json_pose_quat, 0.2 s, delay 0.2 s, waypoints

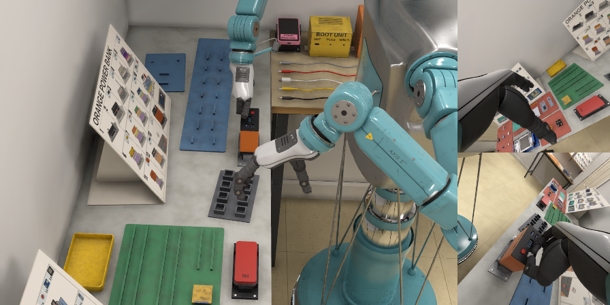R 406 -116 929, -1 -7 -100, 15 99 -7, 1, tips 18 34 107, 19 55 108, 6 45 63. L 393 409 1179, 0 0 -100, -100 0 0, 96, tips 15 12 123, 21 -106 124, 4 -106 125. Base. Camera 518 1210 1997, -4 -74 -67, -100 5 1
{"right": {"position": [0.406, -0.116, 0.929], "rotation": [0.002, -0.076, -0.996, 0.037], "gripper": 0.001, "thumb": [0.018, 0.034, 0.107], "index": [0.019, 0.055, 0.108], "middle": [0.006, 0.045, 0.063]}, "left": {"position": [0.393, 0.409, 1.179], "rotation": [0.001, -0.707, 0.707, -0.001], "gripper": 0.096, "thumb": [0.015, 0.012, 0.123], "index": [0.021, -0.106, 0.124], "middle": [0.004, -0.106, 0.125]}, "base": [0.000, 0.000, 0.000]}

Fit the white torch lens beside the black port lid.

{"right": {"gripper": 0.005, "thumb": [0.018, 0.031, 0.106], "index": [0.019, 0.056, 0.108]}, "left": {"rotation": [0.000, -0.707, 0.707, 0.000]}}
